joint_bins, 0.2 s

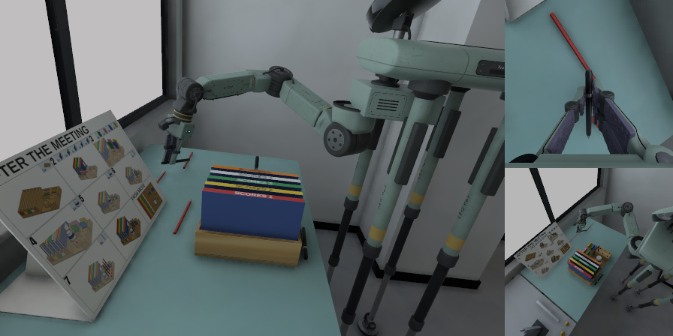R joints 52 109 -94 99 -79 72 -12, 800 -6 848, 24 6 -97, 83 -54 17, 10. Torso joints 581. Base. Camera 491 919 1269, 2 -91 -41, -99 -7 10

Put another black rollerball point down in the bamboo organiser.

146 123 138 146 129 123 86 14 128 128 128 128
